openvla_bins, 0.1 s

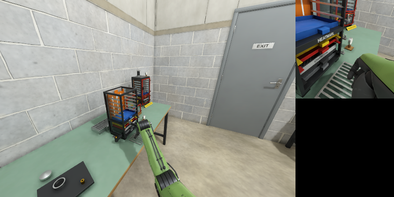R -85 277 764, -41 80 44, 30 -34 89, 29, tips 16 17 107, 16 78 107, 6 44 74, -10 40 67. Base. Head -28 21. Camera 1323, 0 -94 -35

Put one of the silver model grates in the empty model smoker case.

128 131 129 128 128 128 77 128 128 128 128 128 128 128 128 128 128 128 128 128 128 128 128 128
